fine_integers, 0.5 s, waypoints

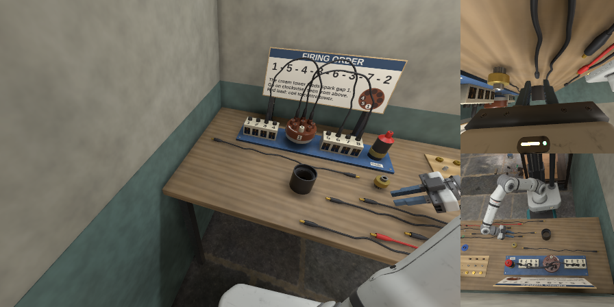R 483 -277 54, 6 76 -65, -100 8 0, 25. Base. Camera 5 167 599, 72 15 -68, 21 -98 0
48292,-27728,5358,-16283,17628,7571,2488,0,0,0

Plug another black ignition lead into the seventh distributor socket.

48736,-21807,1312,-15911,17872,7407,2488,-7,0,-1
